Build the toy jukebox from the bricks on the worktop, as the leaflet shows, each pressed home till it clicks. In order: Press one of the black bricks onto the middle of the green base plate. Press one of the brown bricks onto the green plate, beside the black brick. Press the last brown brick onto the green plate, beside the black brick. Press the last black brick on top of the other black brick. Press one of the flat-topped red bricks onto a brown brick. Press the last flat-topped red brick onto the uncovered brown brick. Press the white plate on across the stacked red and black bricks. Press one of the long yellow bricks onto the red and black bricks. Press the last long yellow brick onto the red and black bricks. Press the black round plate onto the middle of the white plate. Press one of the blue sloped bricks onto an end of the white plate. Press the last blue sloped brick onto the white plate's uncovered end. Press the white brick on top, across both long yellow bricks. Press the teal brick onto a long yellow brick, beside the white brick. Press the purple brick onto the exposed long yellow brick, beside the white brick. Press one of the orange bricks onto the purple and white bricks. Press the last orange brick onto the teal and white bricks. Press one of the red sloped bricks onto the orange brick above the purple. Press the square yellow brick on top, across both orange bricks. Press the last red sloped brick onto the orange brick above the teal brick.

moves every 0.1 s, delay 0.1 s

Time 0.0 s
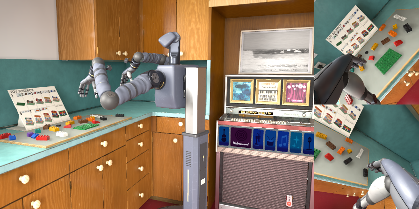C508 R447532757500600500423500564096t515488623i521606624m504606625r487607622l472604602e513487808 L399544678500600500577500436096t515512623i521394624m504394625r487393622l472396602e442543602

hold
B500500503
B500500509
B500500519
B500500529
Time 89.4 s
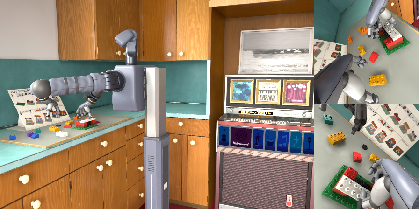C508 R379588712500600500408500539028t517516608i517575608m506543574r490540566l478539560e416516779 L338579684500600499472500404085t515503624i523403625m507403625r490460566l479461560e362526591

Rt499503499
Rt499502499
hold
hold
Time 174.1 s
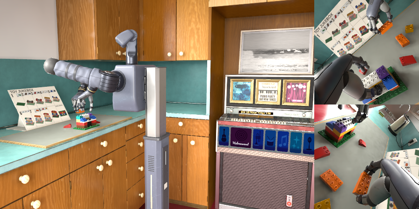C508 R358579766500600501465501406058t515508625i524581626m507580625r490543556l478542551e439522800 L381570711500600499589499455054t515487625i523419626m506419625r490460566l479461559e357499642

R528481445500501500500e512482506 L447502454500509500500e504508412
R529483446499502500500e508483503 L448506455500510500500e512512415
R529486447499502499500t501527497 L448509456500510500500e519516424
R528491447 L447511455500509501500e524516434
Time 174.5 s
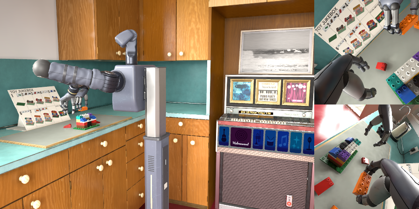C508 R370571742500600501463501407058t515508624i524581625m507580625r490543556l478542551e444515803 L358572692501600499582499442053t515487625i523419626m506419625r490460566l479461559e358502605

R528497447500501500500 L447513455500509501500e526513444
R524502454500502500500 L455512461500508500500
R518506465 L466511471500507500500
R511506481 L480508484500504501500
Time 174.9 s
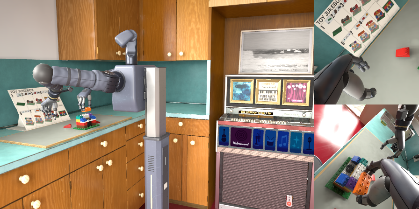C508 R381570721500600502461502408058t515507625i524580625m507580625r490543556l478542551e442509801 L338577674501600500574499433053t515487625i523419626m506419625r490460566l479461559e368508582

L492503495
hold
L501500501500500500500
hold
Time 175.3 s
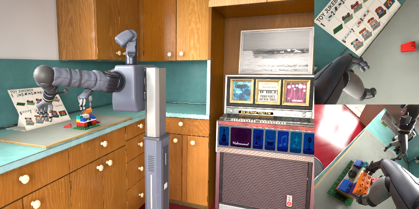C508 R383572718500600501461501408058t515507625i524580625m507580625r490543556l478542551e440509800 L334579671500600500572500431053t515487625i523419626m506419625r490460566l479461559e370510578

R500500499t503527497i499488499m499487497
R500502499499500500500
R500504500499501500500
R500504501
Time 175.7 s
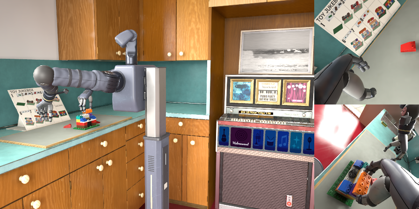C508 R383572718500600501461501408058t516507625i524581626m506580625r490543556l478542551e440509800 L334579671500600500572500431053t515487625i523419626m506419625r490460566l479461559e370510578

R500503500
R500503500
R500503500
R500502500
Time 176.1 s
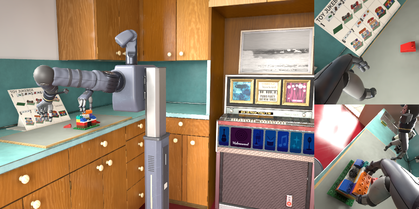C508 R383574718500600501460501408058t516507625i524581626m506580625r490543556l478542551e440510800 L334579671500600500572500431053t515487625i523419626m506419625r490460566l479461559e370510578

Rt500527496m500487497
hold
hold
R500500500500498500500
R501498500499497500500
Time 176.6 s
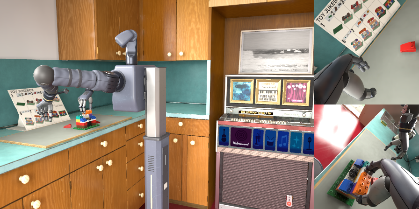C508 R383574718500600501460501408058t515507624i524581626m507580625r490543556l478542551e440510800 L334579671500600500572500431053t515487625i523419626m506419625r490460566l479461559e370510578

R501500500
R500501501 L500499500
hold
R500501500
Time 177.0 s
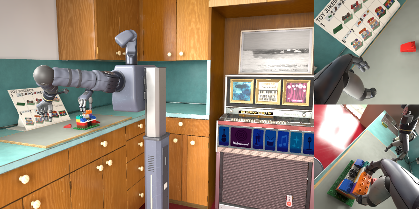C508 R383574718500600500463500407058t515508624i524581626m506580625r490543556l478542551e440511801 L334579671500600500572500431053t515487625i523419626m506419625r490460566l479461559e370510578

hold
hold
R500503500t503536493i498482497m500482495
R500505500t503539493i498481497m499481495
R500507501t503539492
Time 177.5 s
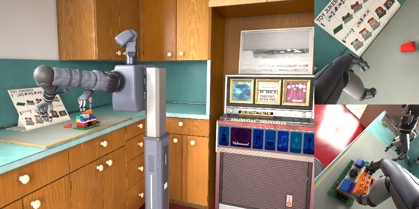C508 R383574718500600500463500407057t515508624i523580625m507580625r490543556l478542551e440511801 L334579671500600500572500431053t515487625i523419626m506419625r490460566l479461559e370510578

R500510501m499481495
R500513501501500499500
R500516501
R500514501
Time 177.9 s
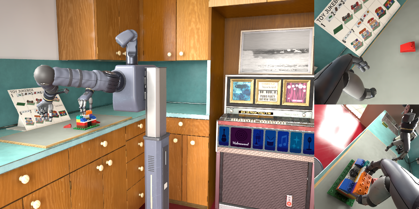C508 R383575718500600500463500407057t515507624i523580625m506579625r490543556l478542551e440512801 L335579671500600500572500431053t515487625i523419626m506419625r490460566l479461559e370510578

R501512501
R501507501e499498499
R500502501
R500501501
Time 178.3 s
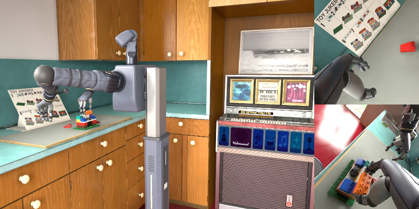C508 R383575718500600500463500407057t515507624i523580625m506579625r490543556l478542551e440511800 L334579671500600500572500431053t515487625i523419626m506419625r490460566l479461559e370510578

hold
hold
R500501501t501520498i500490499m500490498
R500500501t500499500i500499500m500499500
R500499501t500498500i500501500m500501500
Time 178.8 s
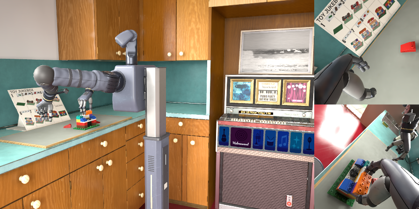C508 R383575718500600500463500407057t515507624i523580625m506580625r490543556l478542551e440511800 L334579671500600500572500431053t515487625i523419626m506419625r490460566l479461559e370510578

R501496501t500497500i500503500m500502500
R501485501t500497500i500504500m500504500
R500475502t500495500i500509500m500509500r500499502l500499501
R499476511500501500500t500496500i500509500m500510500r500500504l501498505
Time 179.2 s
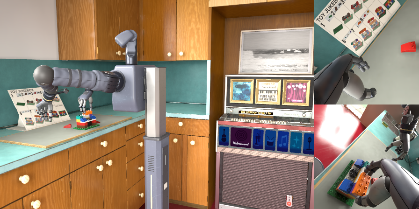C508 R383572718501600500463501407064t515504624i523583625m506582625r490543556l478542551e440510801 L334579671500600500572500431053t515487625i523419626m506419625r490460566l479461559e370510578

R497483523500503500500t500499500i500506500m500507500r500499504l500499503
R495494539500505500500r500498506l501498505e523501512
R494505551500506500500r500498505l501499504e529507515
R493517556500507500500r500499504e528515514
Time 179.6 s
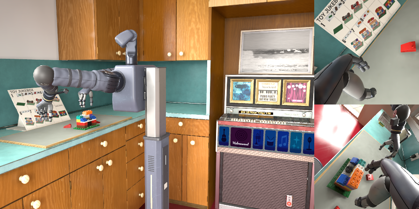C508 R381565728500600500459500409076t515501624i523592626m506592625r490542561l478540555e447508804 L334579671500600500572500431053t515487625i523419626m506419625r490460566l479461559e370510578

R493526555500507500500r500500502l500500502e524517511
R492532555500507500500t500501500r500500502l500500502e520517508
R493534553500507500500e516517506
R495533543501506500500
